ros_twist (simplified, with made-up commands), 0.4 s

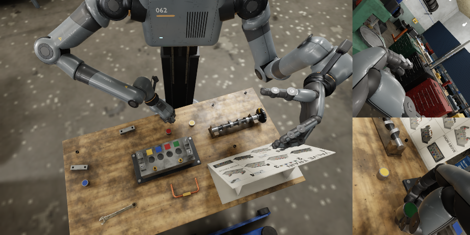R 282 -71 912, 0 -1 -100, 55 84 -1, 22, tips 17 25 123, 25 65 125, 6 64 125, -13 42 57. L 522 192 1411, 14 -99 -4, -99 -14 8, 96, tips 17 13 122, 29 -106 123, 6 -107 125, -18 -107 121. Base. Camera 720 -25 1819, -43 0 -90, 1 100 0

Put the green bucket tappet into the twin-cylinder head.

right_twist: {linear: {x: 0.186, y: 0.064, z: 0.094}, angular: {x: 0.00, y: 0.00, z: -0.89}}
right_gripper: {position: 0.008}
right_thumb: {thumb_x: 0.000, thumb_y: 0.000, thumb_z: 0.000}
right_index: {index_x: 0.000, index_y: 0.000, index_z: 0.000}
right_middle: {middle_x: 0.000, middle_y: 0.000, middle_z: 0.000}
right_ring: {ring_x: 0.000, ring_y: 0.000, ring_z: 0.000}
left_twist: {linear: {x: 0.000, y: 0.000, z: 0.000}, angular: {x: 0.00, y: 0.00, z: 0.00}}
left_gripper: {position: 0.096}
left_thumb: {thumb_x: 0.000, thumb_y: 0.000, thumb_z: 0.000}
left_index: {index_x: 0.000, index_y: 0.000, index_z: 0.000}
left_middle: {middle_x: 0.000, middle_y: 0.000, middle_z: 0.000}
left_ring: {ring_x: 0.000, ring_y: 0.000, ring_z: 0.000}
cmd_vel: {linear: {x: 0.000, y: 0.000}, angular: {z: 0.000}}
